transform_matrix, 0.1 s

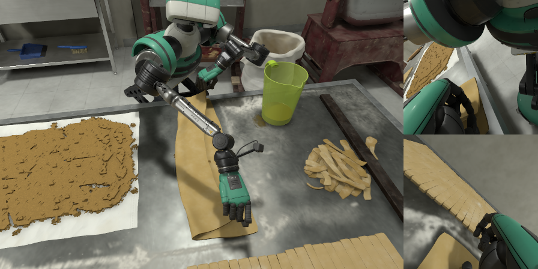R 748 -577 46, 17 -21 -96, 73 -63 26, 29, tips 16 16 107, 16 78 107, 6 44 74, -10 40 66, -21 39 59. L 321 -124 48, -3 -8 -100, 67 74 -8, 0, tips 18 -36 107, 19 -51 108, 6 -45 63, -10 -43 56, -22 -42 51. Camera 901 -980 783, -41 59 -70, 82 57 -1
right matrix: 0.658 0.735 0.166 0.748 0.752 -0.625 -0.210 -0.577 -0.050 0.263 -0.963 0.046; gripper: 0.029; thumb: 0.016 0.016 0.107; index: 0.016 0.078 0.107; middle: 0.006 0.044 0.074; ring: -0.010 0.040 0.066; little: -0.021 0.039 0.059
left matrix: -0.739 0.673 -0.025 0.321 0.672 0.735 -0.084 -0.124 -0.038 -0.079 -0.996 0.048; gripper: 0.000; thumb: 0.018 -0.036 0.107; index: 0.019 -0.051 0.108; middle: 0.006 -0.045 0.063; ring: -0.010 -0.043 0.056; little: -0.022 -0.042 0.051

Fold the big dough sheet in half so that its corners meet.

right matrix: 0.750 0.640 0.163 0.740 0.660 -0.741 -0.125 -0.576 0.041 0.202 -0.979 0.044; thumb: 0.016 0.016 0.106; index: 0.015 0.078 0.108; middle: 0.007 0.044 0.074; little: -0.021 0.040 0.059
left matrix: -0.739 0.674 -0.025 0.321 0.673 0.735 -0.084 -0.124 -0.039 -0.079 -0.996 0.048; thumb: 0.020 -0.053 0.097; index: 0.022 -0.035 0.097; ring: -0.010 -0.044 0.055; little: -0.021 -0.041 0.051
